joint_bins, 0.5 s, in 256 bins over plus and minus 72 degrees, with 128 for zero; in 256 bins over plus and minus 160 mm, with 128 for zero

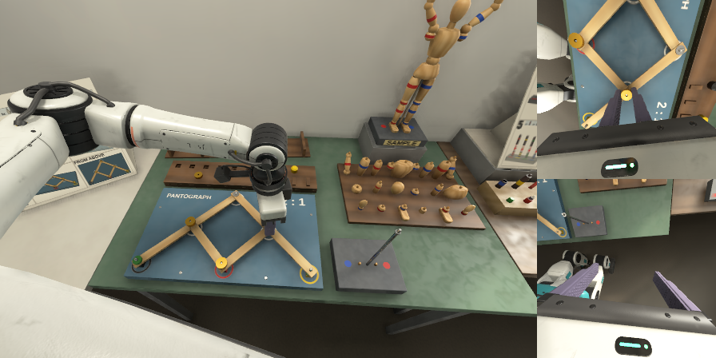R joints 101 84 -70 132 -67 112 -128, 280 -342 300, 0 0 -100, 0 -100 0, 128. L joints 80 31 -97 106 -102 81 -167, 408 97 61, 0 0 -100, 90 43 0, 24. Torso joints 339. Base. Head 16 50. Camera 144 21 564, 62 18 -76, 28 -96 0

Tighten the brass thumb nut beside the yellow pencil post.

128 128 128 128 128 128 128 255 128 128 128 128 128 128 128 81 128 128 128 128 128 128
